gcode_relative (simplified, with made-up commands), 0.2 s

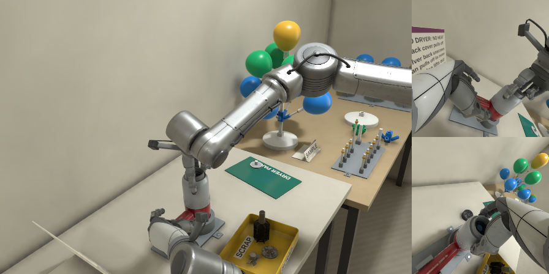R 692 61 167, 0 0 -100, 41 -91 0, 71, tips 12 8 134, 26 95 136, 7 94 135, -11 47 60. L 646 187 152, 32 -88 -34, -94 -34 0, 55, tips 11 -2 134, 16 -100 135, 6 -47 80, -11 -44 71. Base. Camera 158 702 735, 54 -70 -46, -80 -59 -4

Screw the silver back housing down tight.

T1 G91 G1 X-0.3 Y0.1 Z0.2 A0.0 B0.1 C13.0 S80.5
T1 M100 (thumb) -1.4 -8.5 -0.1
T1 M100 (index) 0.0 5.5 0.0
T1 M100 (middle) 0.0 5.5 0.0
T1 M100 (ring) 0.0 -1.3 3.7
T2 G91 G1 X0.1 Y0.4 Z-0.1 A0.0 B0.0 C0.0 S55.1
